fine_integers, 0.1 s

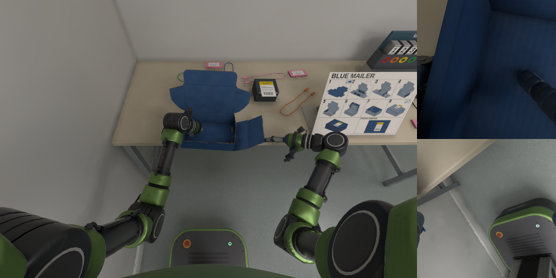R 501 -306 845, 21 37 -90, -41 -80 -43, 126, tips 0 -71 147, 12 72 148, -12 72 147. L 620 101 828, 46 23 -86, 9 -97 -21, 59, tips 0 39 146, 12 -38 146, -12 -38 147. Base. Head 0 58. Camera 99 -1 1577, 53 0 -85, 0 -100 0
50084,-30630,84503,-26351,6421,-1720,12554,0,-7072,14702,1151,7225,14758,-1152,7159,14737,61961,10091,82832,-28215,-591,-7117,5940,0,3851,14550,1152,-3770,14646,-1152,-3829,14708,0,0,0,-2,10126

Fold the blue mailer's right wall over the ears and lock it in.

52640,-27864,87871,-26415,5038,-2576,9043,0,-4938,15159,1152,5390,15164,-1151,5379,15143,61907,10067,81914,-28124,-599,-7048,6541,0,4632,14635,1151,-3751,14651,-1152,-3445,14708,-6,6,2,-4,10126
